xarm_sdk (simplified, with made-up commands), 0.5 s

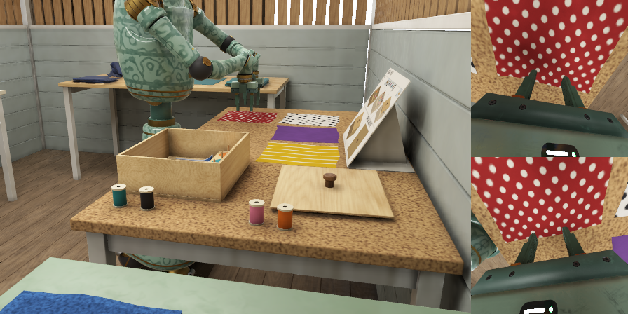R 379 59 857, 1 0 -100, 100 2 1, 50. L 376 238 855, 1 0 -100, -100 -1 -1, 50. Base. Camera 765 -1806 1202, -21 93 -29, 97 22 0
right.set_servo_cartesian([378.8, 59.1, 856.8, 179.3, 0.3, 91.1])
right.set_gripper_position(385)
left.set_servo_cartesian([375.8, 237.7, 854.8, -179.7, 0.2, -89.3])
left.set_gripper_position(384)
base.move(0.0, 0.0, 0.0)

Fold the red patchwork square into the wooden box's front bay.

right.set_servo_cartesian([378.8, 61.9, 849.7, 179.2, -0.1, 91.1])
left.set_servo_cartesian([375.6, 240.6, 848.4, -179.6, 0.3, -89.3])
base.move(0.0, 0.1, 0.0)
